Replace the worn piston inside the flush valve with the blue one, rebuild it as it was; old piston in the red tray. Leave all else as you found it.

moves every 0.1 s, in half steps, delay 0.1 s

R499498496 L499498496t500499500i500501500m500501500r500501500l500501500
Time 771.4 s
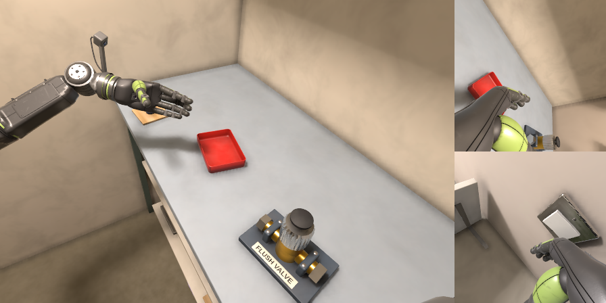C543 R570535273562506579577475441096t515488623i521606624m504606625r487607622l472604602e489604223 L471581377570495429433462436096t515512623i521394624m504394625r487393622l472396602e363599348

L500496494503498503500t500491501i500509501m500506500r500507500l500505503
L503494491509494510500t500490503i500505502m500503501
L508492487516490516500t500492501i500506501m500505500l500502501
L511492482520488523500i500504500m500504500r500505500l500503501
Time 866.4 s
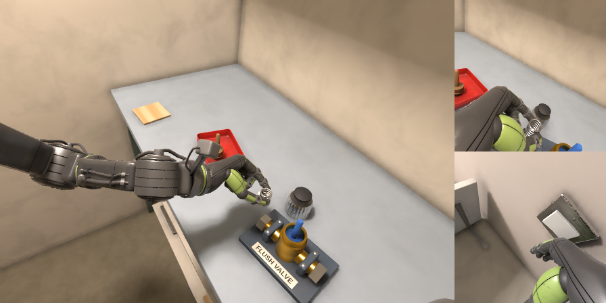C543 R570536273562507578577475441096t515488623i521606624m504606625r487607622l472604602e489604224 L525601330579556477472500404010t515472624i515438626m507456565r490459558l478459553e417606347

L551470442500510500500
L540484454502508499500
L525494471500506500500
L507496489
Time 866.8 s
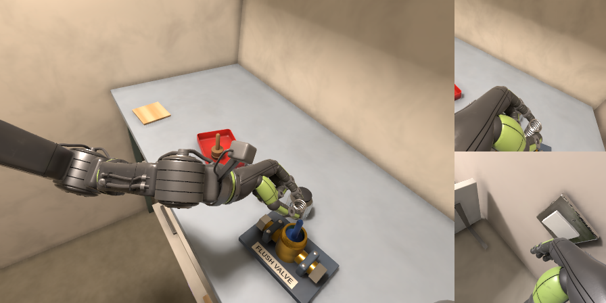C543 R570536273562506578577475441096t515488623i521606624m504606625r487607622l472604602e489604224 L537594316577556471464500407010t515472624i515438626m507456565r490459558l478459553e432603340

hold
hold
hold
hold
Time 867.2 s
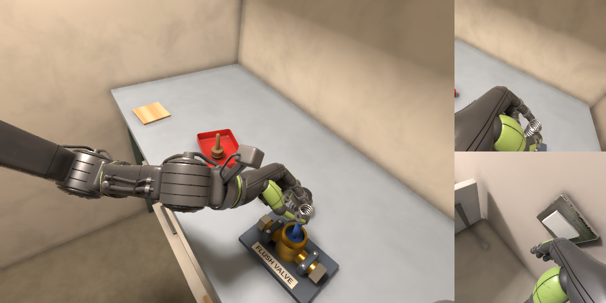C543 R570536273562506579577475441096t515488623i521606624m504606625r487607622l472604602e489604224 L538593315577556470464500407010t515472624i515438626m507456565r490459558l478459553e432603339

L497500503
hold
hold
hold
L500504500
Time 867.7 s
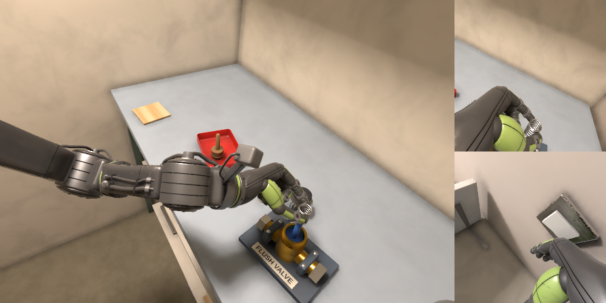C543 R570536273562506578577475441096t515488623i521606624m504606625r487607622l472604602e489604224 L537594316577556470464500407010t515472624i515438626m507456565r490459558l478459553e431603340

L500512500
L498516501
L498516501
L498522501
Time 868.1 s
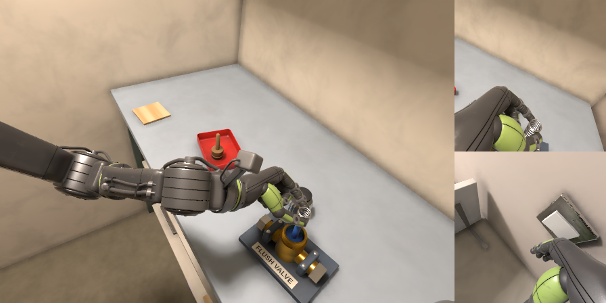C543 R570536273562506578577475441096t515488623i521606624m504606625r487607622l472604602e489604224 L538597316577556470464500407010t515472624i515438626m507456565r490459558l478459553e430604339

L497528499e489504504
L497532499
L498532501
L498530501
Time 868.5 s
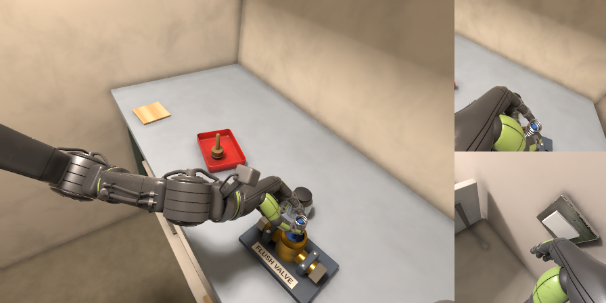C543 R570536273562506578577475441096t515488623i521606624m504606625r487607622l472604602e489604224 L538604316577556470464500407010t515472624i515438626m507456565r490459558l478459553e427605339

L496526499
L496518499
L498512501
hold
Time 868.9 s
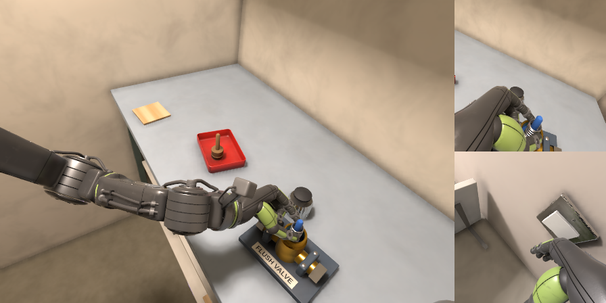C543 R570536273562506578577475441096t515488623i521606624m504606625r487607622l472604602e489604224 L538609316577556470464500407010t515472624i515438626m507456565r490459558l478459553e425606338

Lt502493499m500499500r500499499l500499499
hold
hold
Lt500496499i500503499
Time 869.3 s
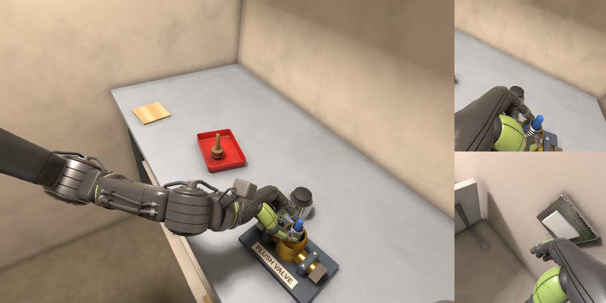C543 R570536273562506579577475441096t515488623i521606624m504606625r487607622l472604602e489604224 L538609316577556470464500407011t516472624i516438625m507455565r490458557l478458552e425606338

L497498499500498500500t499500500i500499500m500501500r500501501l500501501
Lt499502500i500498500
L496500501500502500500t499504500i500496500
L490498503t500511500i500488500m500500502r500500502l500500502
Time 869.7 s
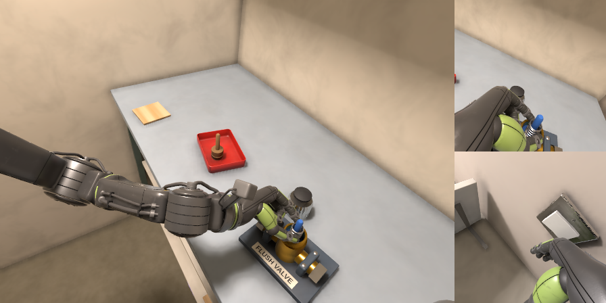C543 R570536273562506578577475441096t515488623i521606624m504606625r487607622l472604602e489604224 L538609316577556470464500407013t516474624i515436626m507456565r490459558l478459553e425607338

L480496509t500514500i500482500m500502504r500500503l501502503
L463498516t500510500i500486500m499500506r500500504l501502503e471502522
L450500526i499494500m499500506r500500504l501501503e458500532
L447504550504502505500t499501500m499499505e450492547
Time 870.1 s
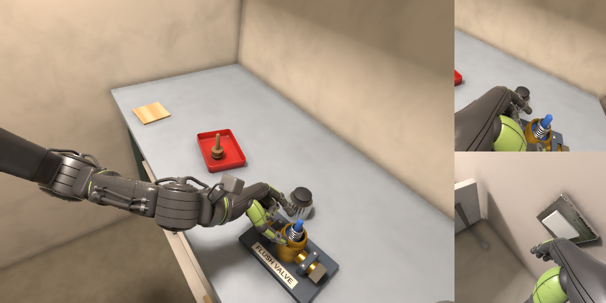C543 R570536273562506579577475441096t515488623i521606624m504606625r487607622l472604602e489604224 L532609318577556470463500407033t516487625i515419626m506457569r490459562l479461556e421607341

L453506571505504509500i500501500r500500502l500500502e452482559
L464516585506504513500m500500502r500500502l500500502e457474564
L476522589506504513500e465468561
L481530588506506513500e469466556
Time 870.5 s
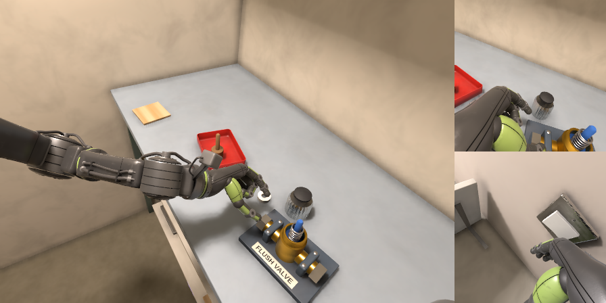C543 R570535273562506579577475442096t515488623i521606624m504606625r487607622l472604602e489604224 L523613334572563470461500408034t515487625i515420626m506457574r490459565l478461558e411604352

L482538583507506515500r500501501l500500501e471468547
L482540577506504513500e475470539
L482538571506504511500
L485532553505502509500
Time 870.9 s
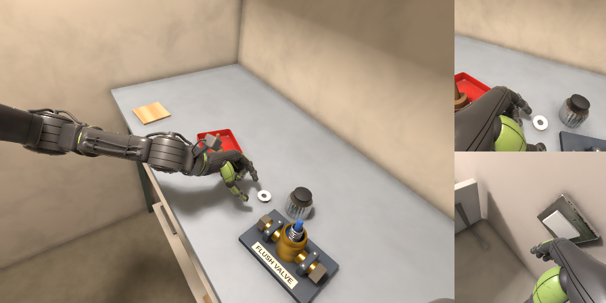C543 R570535273562507579577475441096t515488623i521606624m504606625r487607622l472604602e489604224 L519623354563572470457500410034t515487625i515420626m506457574r490460566l478461560e403595365

L491522537504502507500
L495510518
hold
hold
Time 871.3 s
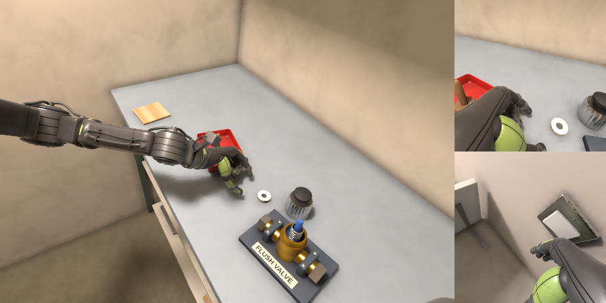C543 R570535273562507578577475441096t515488623i521606624m504606625r487607622l472604602e489604224 L517626360560574471456501410034t515487625i515420626m506457574r490460566l478461560e402594367

hold
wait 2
L500498494
hold
hold
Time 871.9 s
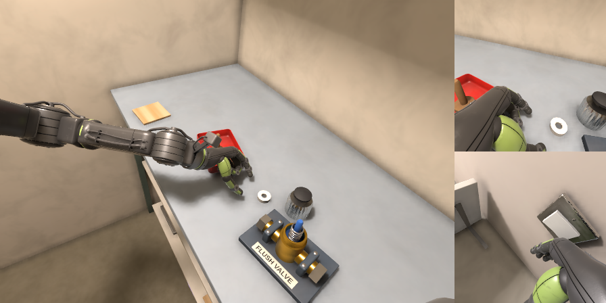C543 R570535273562507578577475441096t515488623i521606624m504606625r487607622l472604602e489604224 L517626359560574471456500410034t515487625i515420626m506457574r490460566l478461560e402594366

L499496498
hold
L501498497
L513508489
L529516480
L541518477
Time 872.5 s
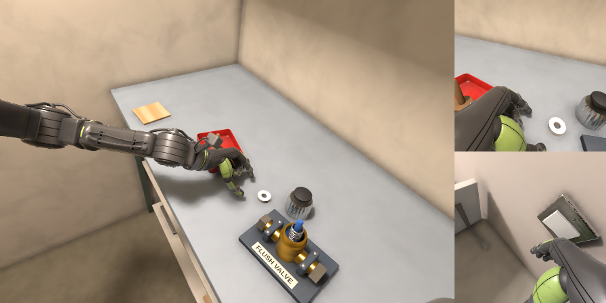C543 R570535273562506578577475441096t515488623i521606624m504606625r487607622l472604602e489604224 L520628358560574471456500410034t515487625i515420626m506457574r490460566l478461560e405596364

L546516473
L537508478
L523500486
L508500493
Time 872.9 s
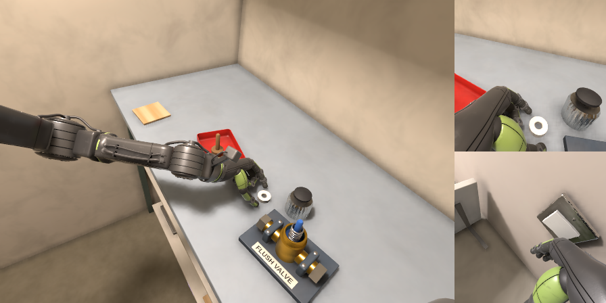C543 R570536273562507578577475441096t515488623i521606624m504606625r487607622l472604602e489604224 L528630353560574471456500410034t516487625i515420626m506457574r490460566l478461560e412598360

L501500497
hold
hold
Lt499489500i500511500
L499498498t499488500i500512500
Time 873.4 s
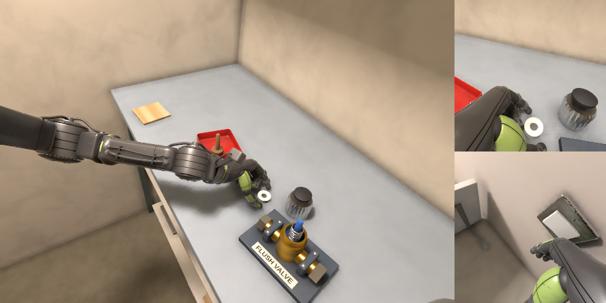C543 R570535273562506579577475441096t515488623i521606624m504606625r487607622l472604602e489604224 L529630353560574471456500410033t516487625i515420626m506457574r490460566l478461560e414598359

Lt499488500i500513500
L498498501t499491500i500506500
Lt499500500i500502500
Lt499496498i500506498l501500499
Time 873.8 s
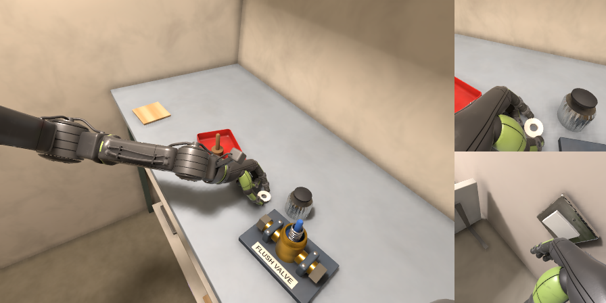C543 R570536273562506578577475441096t515488623i521606624m504606625r487607622l472604602e489604224 L530630353560574471456500410018t516477625i515431626m506457574r490460566l478461560e414598359

Lt500492497i501510497m500500497r500500497l501500497
Lt500495498i501506498
Lm500500497r500500497
L499496498i500504499m500500497r500500497l500500498
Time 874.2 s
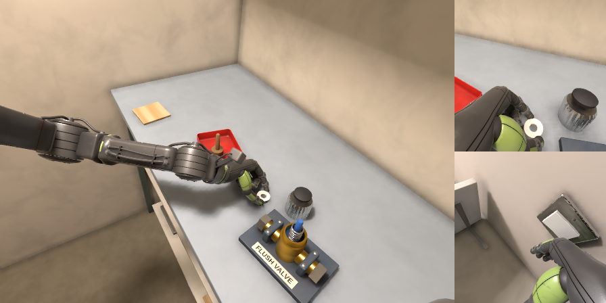C543 R570536273562506578577475441096t515488623i521606624m504606625r487607622l472604602e489604224 L529630353560574471456500410017t516477624i516433625m506457571r490460563l479461557e414598359

L499486498m500500497l500499498e505492509
L499472498
L500452494500498500500m500499498r500499498l500499499
L502436485
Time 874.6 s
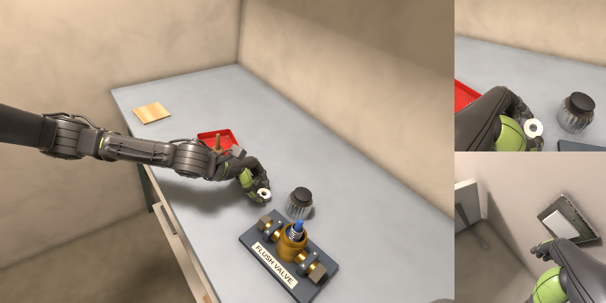C543 R570536273562507578577475441096t515488623i521606624m504606625r487607622l472604602e489604224 L529627353560574471457500410017t516477624i515433625m506457568r490460561l479460555e414597361

L506426467500498500500
L511424448500496500500e543492491
L513426435500496500500t500494499i501505499m500500499r499499499l500500499
L515434428500496500500
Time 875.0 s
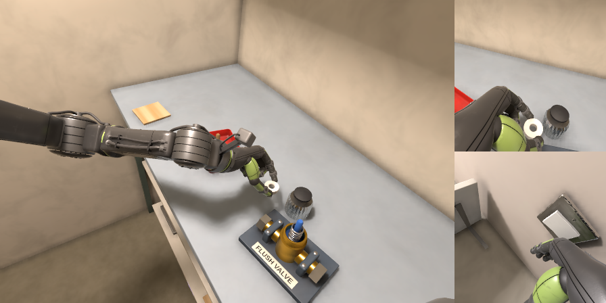C543 R570535273562506578577475441096t515488623i521606624m504606625r487607622l472604602e489604224 L531611345561574473459501409018t516477624i515433625m506456567r490459560l479460554e420595360

L518442423500496500500
L517450419500496500500e562496457
L516462417500496500500e559494454
L515474422e552496452
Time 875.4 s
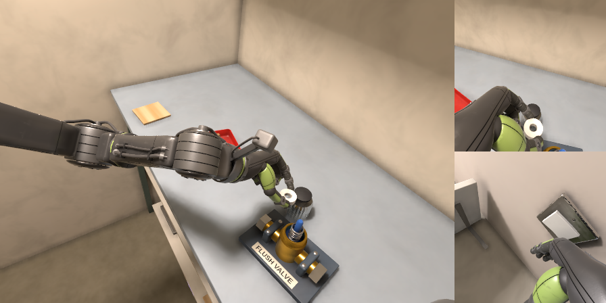C543 R570535273562506578577475441096t515488623i521606624m504606625r487607622l472604602e489604224 L535599328562574475462501407018t516477624i515433625m506456566r490458559l478460554e432595352

L514486437500498500500e539498458
L509494455e528500468
L503496476e514500483
L498498494
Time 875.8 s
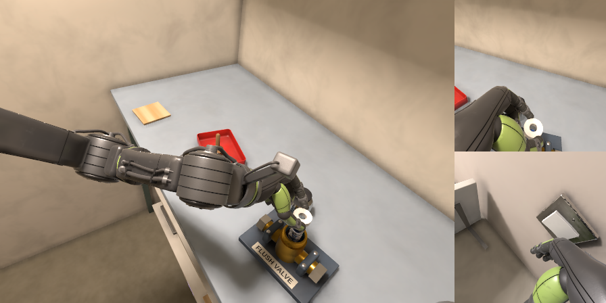C543 R570536273562506578577475441096t515488623i521606624m504606625r487607622l472604602e489604224 L538597315562574476464501407018t516477624i515433625m506456566r490458559l478460554e442595343

hold
hold
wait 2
L496498501
L497498503
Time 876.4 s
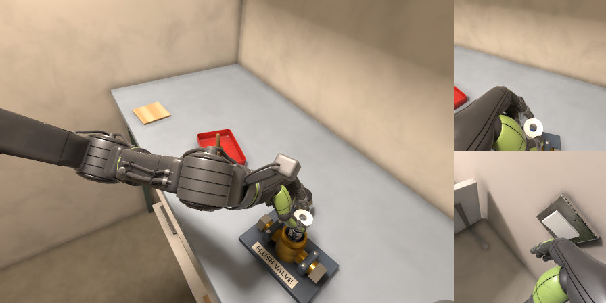C543 R570536273562506579577475441096t515488623i521606624m504606625r487607622l472604602e489604224 L538597315562574476463501407018t516477624i515433625m506456566r490458559l478460554e441595343

L497498503
hold
hold
L501504502
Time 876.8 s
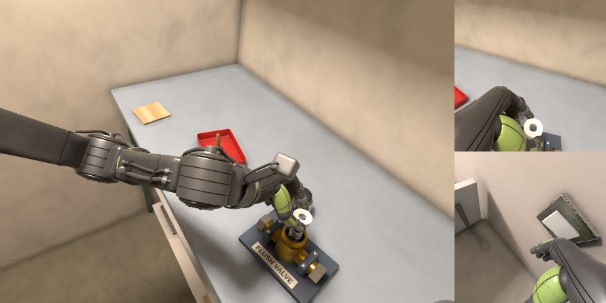C543 R570536273562506578577475441096t515488623i521606624m504606625r487607622l472604602e489604224 L538597316562574476463501407018t516477624i515433625m506456566r490458559l478460554e441595343

L503512503
L501516502
L498516501
L498520501
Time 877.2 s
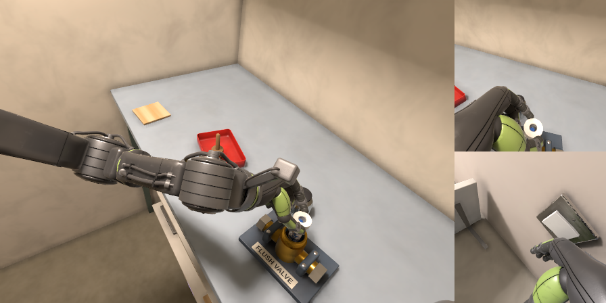C543 R570536273562506578577475441096t515488623i521606624m504606625r487607622l472604602e489604223 L539600316562574476463500407018t516477624i515433625m506456566r490458559l478460554e440595343

L498522501
L497518499
L497512499
L498504501
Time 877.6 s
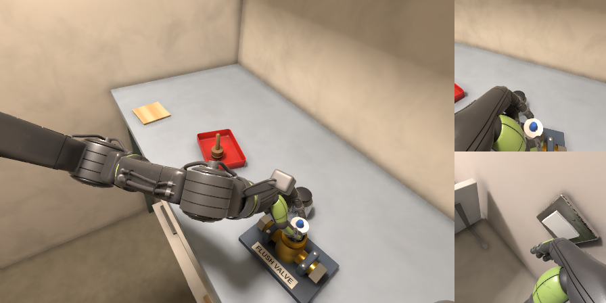C543 R570536273562506578577475441096t515488623i521606624m504606625r487607622l472604602e489604224 L539605316563574476463501407018t516477624i515433625m506456566r490458559l478460554e438597342

hold
L498502501t500493499i501506499
Lt500492499i501508499m500500498r500499499l501499499
Lt500493499i501506499l500499499
L498502501500498500500t500498500i500502500m500500499r500500499
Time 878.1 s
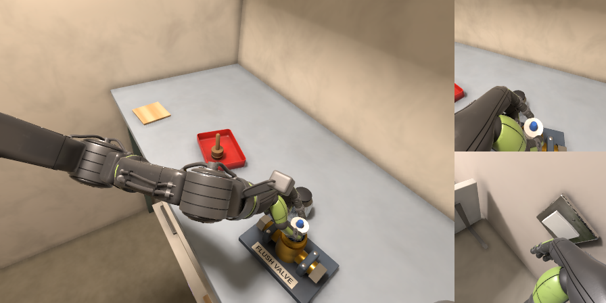C543 R570536273562506578577475441096t515488623i521606624m504606625r487607622l472604602e489604224 L539605316563574476463501407017t516477624i516433625m506456566r490458559l478459553e438597342

Lt500501500i500498500m500500501r500501501l500501501
Lt500503500i500496500m500500502l500501501
Lt500505500i500494500
L489496504t499517500i500482500m500500504r500500502l500500502
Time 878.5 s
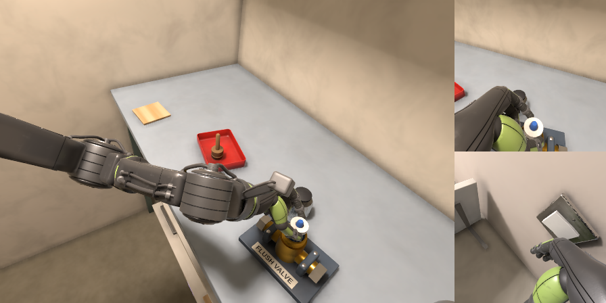C543 R570536273562506578577475441096t515488623i521606624m504606625r487607622l472604602e489604224 L539605316563574476464501407021t516479624i516430625m506456566r490459559l478460554e438598342

L475496508500502500500t499519500i500479500m500500505r500501504
L459496517501504502500m500500506r500501504e472500532
L451496526505510503500i499492500r500501505l501500502
L465496530510520505500m500500503r500500502
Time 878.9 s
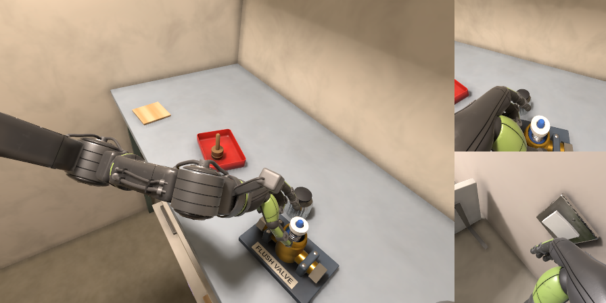C543 R570536273562506579577475441096t515488623i521606624m504606625r487607622l472604602e489604224 L534605318562575476463501407048t515497624i516410626m506456571r490460562l478460555e435598345

L488498529513526507500r500500502
L506498525515530508500r500500501l500500502
L515498520517532507500
L518498517517532507500r500500501
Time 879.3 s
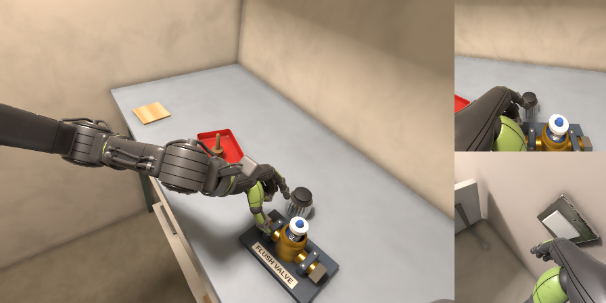C543 R570536273562506579577475441096t515488623i521606624m504606625r487607622l472604602e489604223 L530605324553580472447507416052t515499624i515408626m506456574r490460565l478460557e429595355

L518496517515532508500l500501501
L518496517515532508500
L518496517517532507500e512462530
L518496517517532507500l501500501e513460527
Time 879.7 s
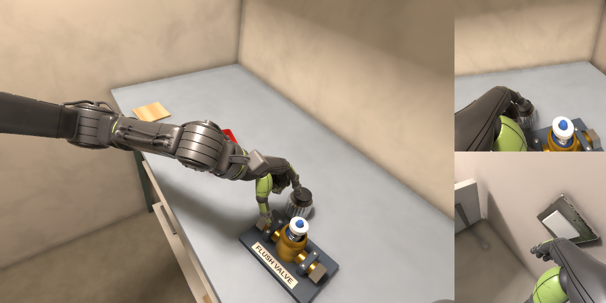C543 R570535273562506578577475441096t515488623i521606624m504606625r487607622l472604602e489604223 L534606328541586471427512432052t515499624i515408626m506456574r490460566l478461559e431588362

L516498518515530508500
L518498517515530508500
L518498517517532507500
L518496517517532507500
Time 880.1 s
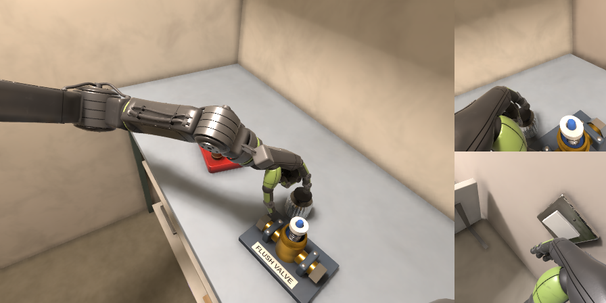C543 R570535273562506578577475441096t515488623i521606624m504606625r487607622l472604602e489604224 L539606333527593474411514456052t515499624i515408626m506456574r490460566l479461560e435578367

L517496515515530508500
L517496515514530506500
L517498515516532505500
L517498515517532507500
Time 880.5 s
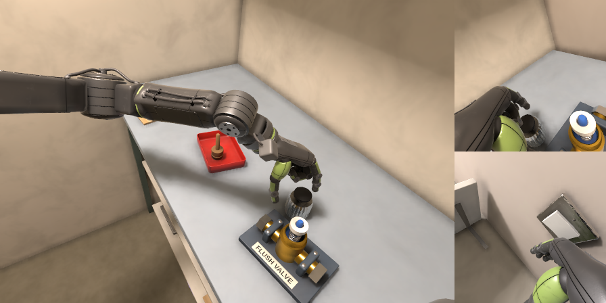C543 R570536273562506578577475441096t515488623i521606624m504606625r487607622l472604602e489604224 L542606336517596479403512477052t515499624i515408626m506456574r490460566l479461560e438573368

L517498514517532507500
L517498515517530507500
L517500515517530507500
L515498514515530508500
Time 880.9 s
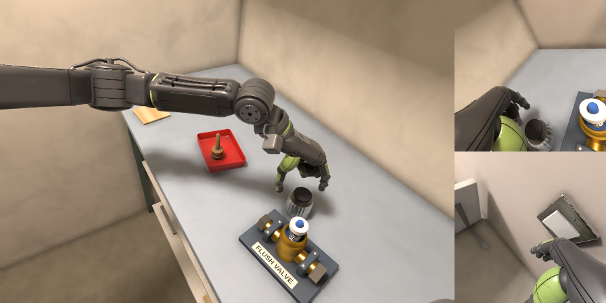C543 R570536273562506578577475441096t515488623i521606624m504606625r487607622l472604602e489604224 L546606341506599490400507505052t515499624i515408626m506456574r490460566l479461560e446566366

L514498512514530506500
L512498511512524505500
L506498506509516503500
hold
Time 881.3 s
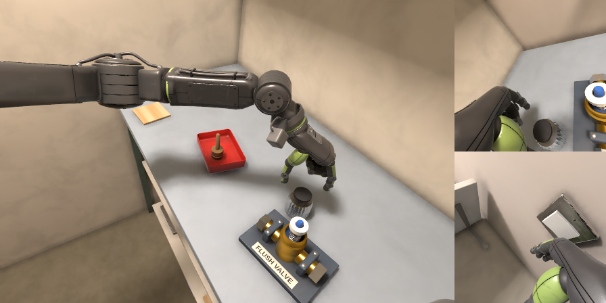C543 R570536273562506578577475441096t515488623i521606624m504606625r487607622l472604602e489604224 L549606344500600499403501525052t515499624i515408626m506456574r490460566l479461560e452562362

hold
L496498501500500500500
L498498501
hold
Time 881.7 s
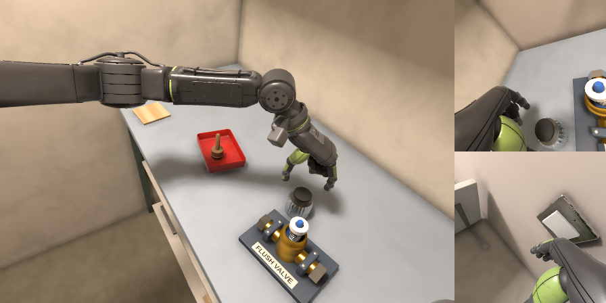C543 R570535273562506579577475441096t515488623i521606624m504606625r487607622l472604602e489604224 L549606344500600500404500527052t515499624i515408626m506456574r490460566l479461560e452562362

hold
Lt500501501i501498500m500500505r500500501
Lt500505501i503493500m499498521r500502511l500501504
Lt500510499i505489499m498477542r498488541l500500525
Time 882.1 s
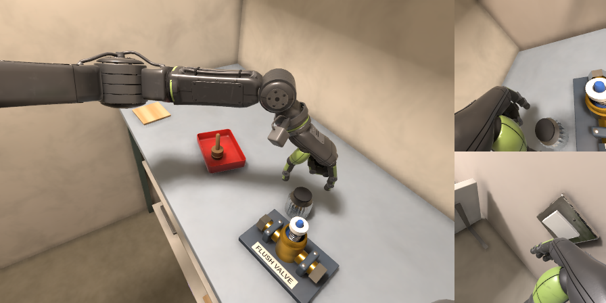C543 R570536273562506578577475441096t515488623i521606624m504606625r487607622l472604602e489604223 L550606344500600500404500527053t515500625i515407626m506456577r490460567l479461560e452562362

Lt500511498i505492499m498446544r496461553l497477545
Li504493499m499447529r497435541l492442539
Lm500464509r499451517l493437517
Lm500482500r501474501
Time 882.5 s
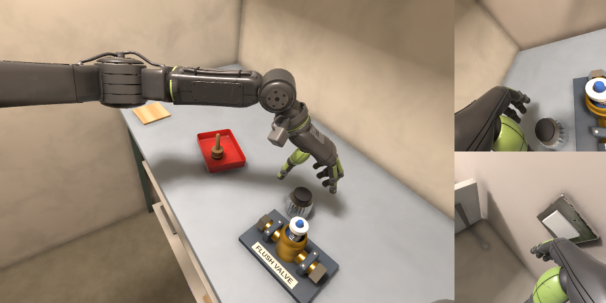C543 R570536273562506578577475441096t515488623i521606624m504606625r487607622l472604602e489604223 L550606344500600500404500527096t515511623i521395624m504406626r486413624l474424609e452562362

Lr501487498l500484494
Lr500491498l500495497
hold
hold
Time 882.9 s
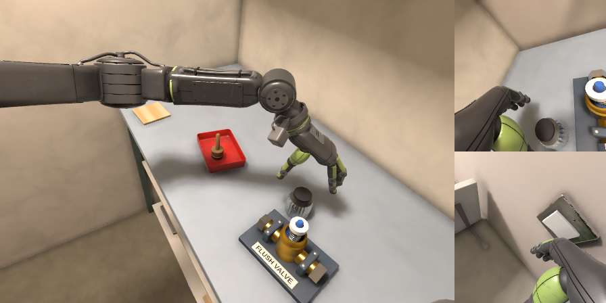C543 R570536273562506578577475441096t515488623i521606624m504606625r487607622l472604602e489604223 L550606344500600500404500527096t515512623i521396625m504394625r487394622l472397603e452562362

hold
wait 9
L497516499t500490501i500508500m500509500r500509500l500505503
L497536497i500512500m500512500r500513500
L498550494t500491501i500508500m500512500r500512500l500505502
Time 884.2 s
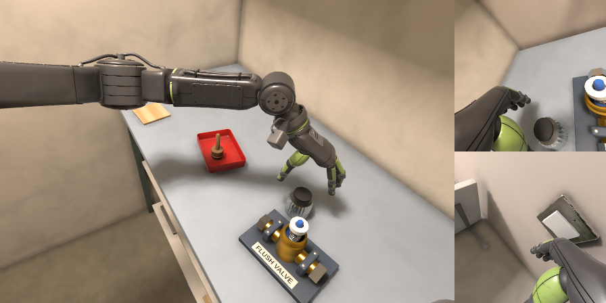C543 R570535273562506578577475441096t515488623i521606624m504606625r487607622l472604602e489604223 L550609344500600500404500527092t515507624i521401626m504399625r487398621l472401605e452563362

L498554494t500494500i500504500m500505500l500504502
L497552497t500494500i500503500m500501500e502518487
L497548499t500490501i500506501m500501500e503514489
L497532499t499500500i500501500
